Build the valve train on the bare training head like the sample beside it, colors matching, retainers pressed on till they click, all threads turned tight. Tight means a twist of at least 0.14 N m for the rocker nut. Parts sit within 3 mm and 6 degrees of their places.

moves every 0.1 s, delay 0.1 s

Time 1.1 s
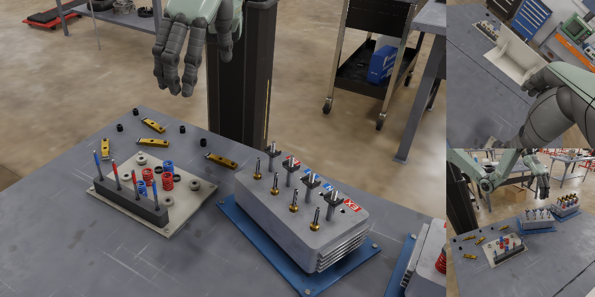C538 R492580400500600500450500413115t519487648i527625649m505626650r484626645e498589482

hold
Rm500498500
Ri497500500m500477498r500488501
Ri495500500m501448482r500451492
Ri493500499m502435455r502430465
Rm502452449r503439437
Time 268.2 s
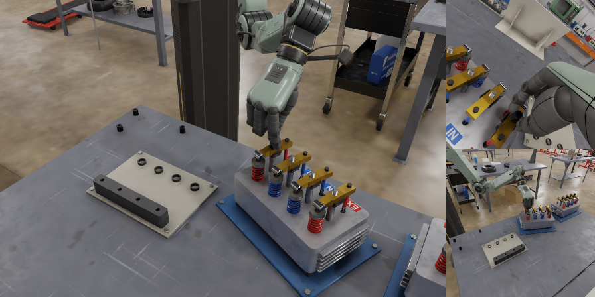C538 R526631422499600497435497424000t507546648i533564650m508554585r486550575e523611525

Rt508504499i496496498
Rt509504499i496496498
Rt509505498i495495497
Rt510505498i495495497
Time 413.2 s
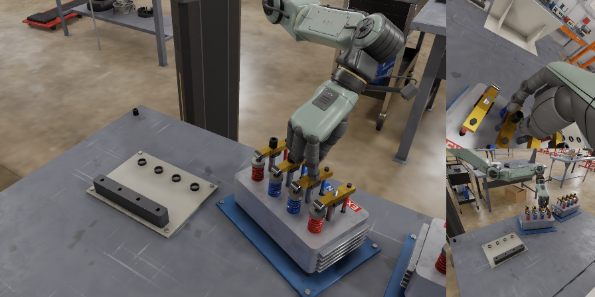C538 R543631397497600499417497444000t506545648i534564649m508554584r487551574e538583499

hold
Rt508504499i496496498
Rt509505499i496496498
Rt510505498i495496497
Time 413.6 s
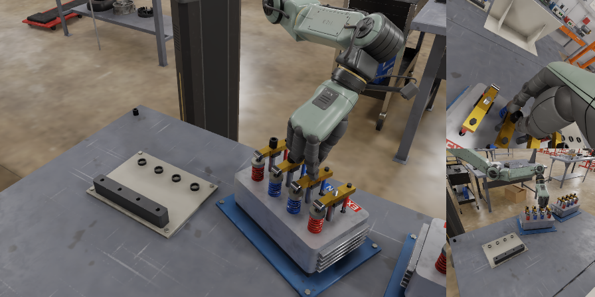C538 R543631397497600499417497444000t509544649i531565650m508554584r487551574e538583499

Rt511505498i495495497
Rt511506497i495494497
Rt510507497i495493497
Rt509508497
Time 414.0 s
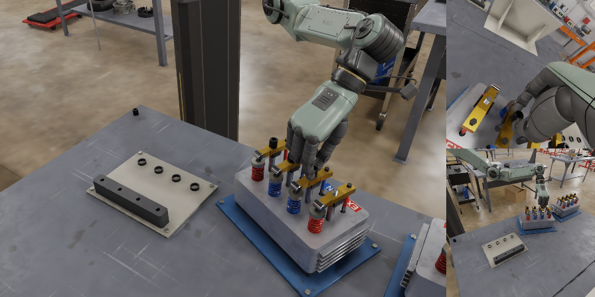C538 R543631397497600499417497444003t515540648i525570650m508554584r487551574e538583499

Rt504500500i497501500
Rt503498500i499503500
Rt501496500i499505500
Rt498497500i502503500
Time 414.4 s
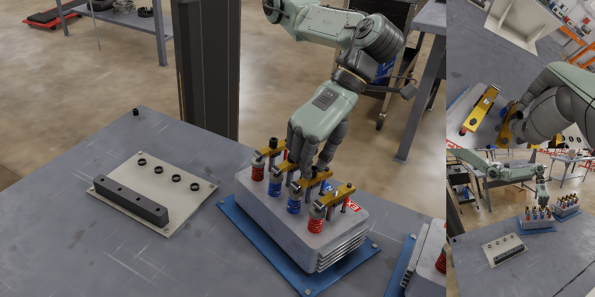C538 R543631397497600499417497444006t520538648i521573650m508554584r487551574e538583499

Rt492499500i507501500
Rt487504500i512496500
Rt487508500i513493500
Rt492508500i508492500
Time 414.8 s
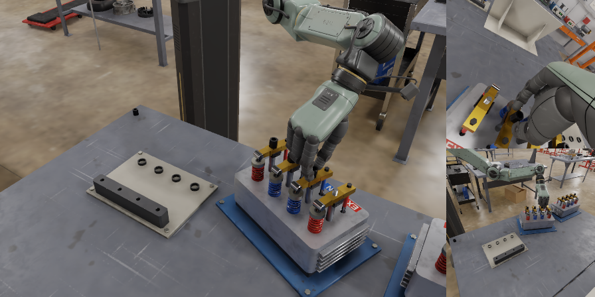C538 R543631397497600499417497444007t510537648i531573650m508554584r487551574e538583499

Rt500508500i501492499
Rt506509499i496491498
Rt508509499i494491498
Rt508505499i496495498
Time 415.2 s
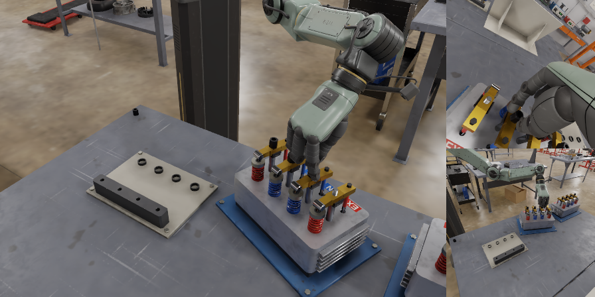C538 R543631397497600499417497444000t507545648i534564650m508554584r487551574e538583499

Rt508504499i496496498
Rt508504499i496496498
Rt509505499i495496498
Rt510505498i495496497
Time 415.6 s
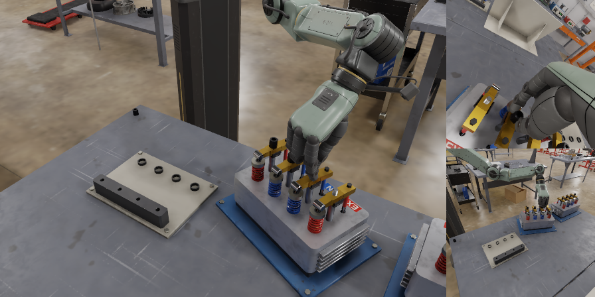C538 R543631397497600499417497444000t509543648i530566650m508554584r487551574e538583499

Rt511506498i495495497
Rt511507497i496494497
Rt510508497i496492497
hold
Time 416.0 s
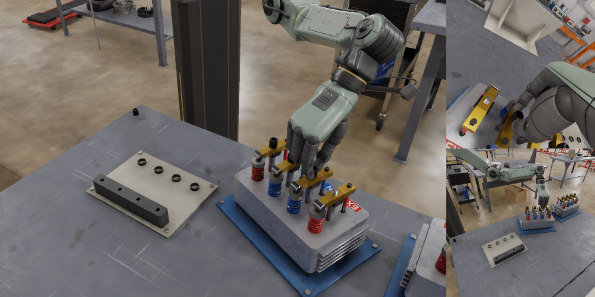C538 R543631397497600499417497444003t516540648i524570650m508554584r487551574e538583499

Rt503499500i498502500
Rt502496500i500504500
Rt500496500i500504500
Rt495498500i505502500
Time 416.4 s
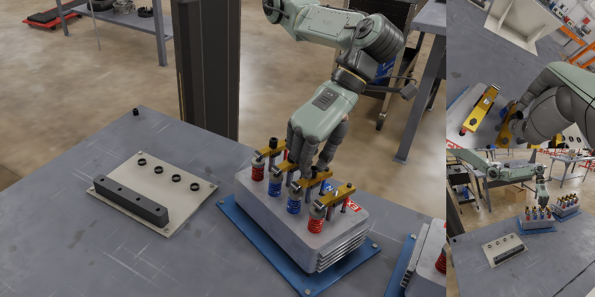C538 R543631397497600499417497444007t520537648i521573650m508554584r487551574e538583499

Rt489502500i511498500
Rt486506500i514494500
Rt489508500i510492500
Rt496508499i503492499
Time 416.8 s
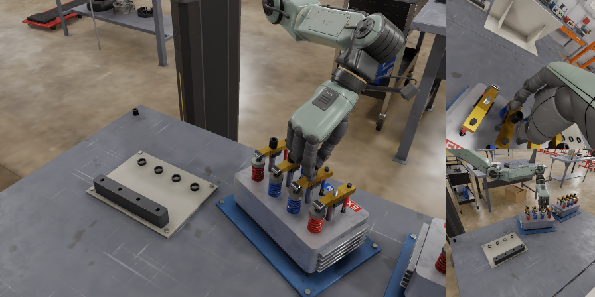C538 R543631397497600499417497444004t508539648i534571650m508554584r487551574e538583499

Rt504509499i497491498
Rt508509499i494491498
Rt508505500i495495499
Rt508505500
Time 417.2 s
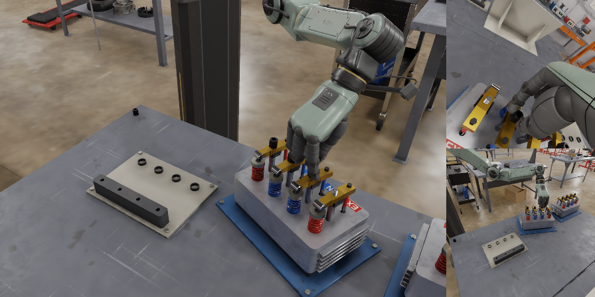C538 R543631397497600499417497444000t507545648i533564650m508554584r487551574e538583499

R500501500t508504499
Rt509505499i496496498
Rt510505498i495496497
Rt511505498i494496497
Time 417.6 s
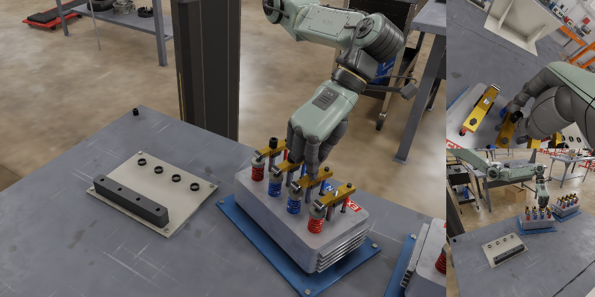C538 R543631397497600499417497444000t510543648i530566651m508554584r487551574e538583499

Rt511506498i494494497
Rt511507497
hold
Rt504499500i498501500
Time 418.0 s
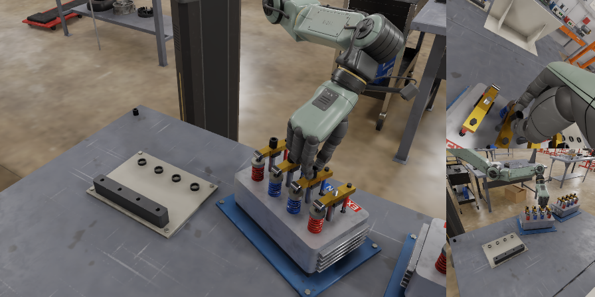C538 R543631397497600499417497444003t518540648i523570650m508554584r487551574e538583499

Rt502497500i498504500
Rt502496500i499505500
Rt498497500i503503500
Rt491500500i509500500
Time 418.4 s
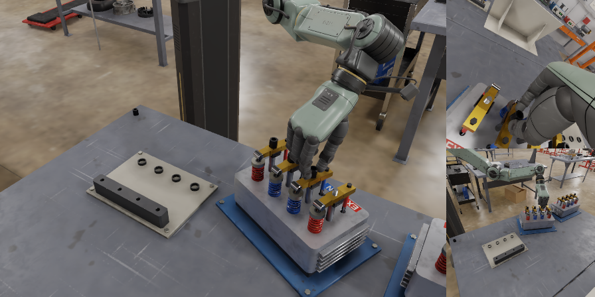C538 R543631397497600499417497444009t521536648i521574650m508554584r487551574e538583499

Rt486505500i513495500
Rt486508500i512492500
Rt493508500i506492499
Rt501509499i499492498
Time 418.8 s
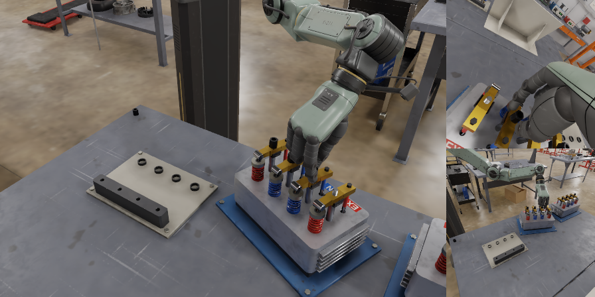C538 R543631397497600499417497444002t506541649i535569651m508554584r487551574e538583499

Rt507509499i495491498
Rt508508499i495491498
Rt508504500i496495499
Rt508504499i496496498
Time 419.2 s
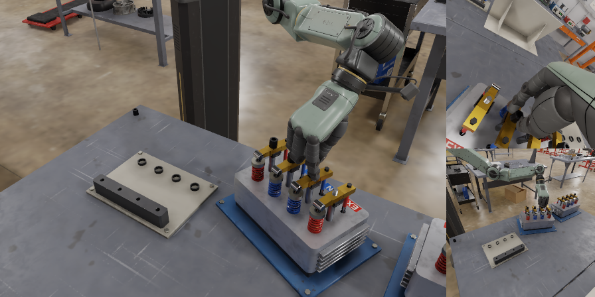C538 R543631397497600499417497444000t507545648i533564650m508554584r487551574e538583499

Rt509504499
Rt510505498i496496497
Rt511505498i495496497
Rt511506498i494495497
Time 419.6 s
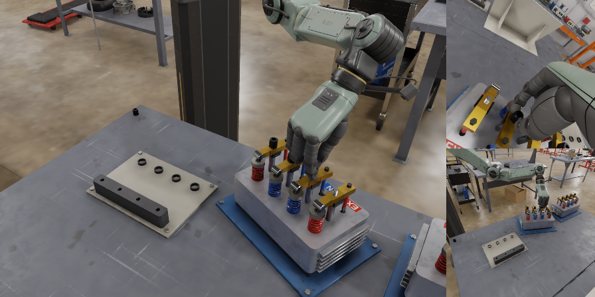C538 R543631397497600499417497444000t511542648i530567650m508554584r487551574e538583499

Rt511507498i495494498
Ri496492498
Rt508509497
Rt503498499i498502499
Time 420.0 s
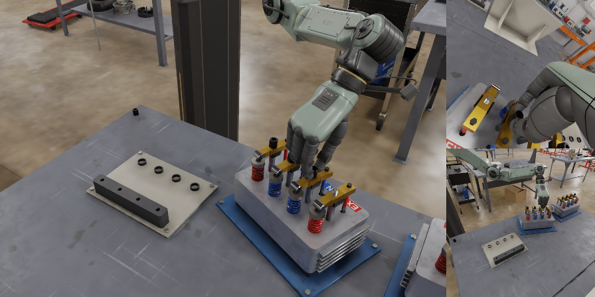C538 R543631397497600499417497444003t519540649i522571651m508554584r487551574e538583499

Rt501495499i499504499
Rt498495500i501504499
Rt493498500i506501500
Rt488503500i512497500
